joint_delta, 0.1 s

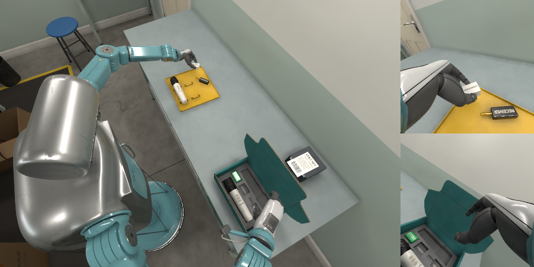R joints 16 64 11 121 78 -56 13, 500 -319 262, 32 36 -88, 88 24 42, 34, tips 15 13 124, 15 81 125, 6 44 74. L joints 74 63 -83 67 55 -30 88, 645 517 78, 43 -33 -84, -62 -79 0, 12, tips 15 -28 124, 15 -67 125, 7 -43 65. Torso joints 282. Base. Camera 284 -336 939, 19 43 -88, 89 -45 -3

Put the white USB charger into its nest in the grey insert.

R499500500500500500500501t500500500i500500500m500499500 L507528515601458451541488t501487497i502513497m500500499 B500500500
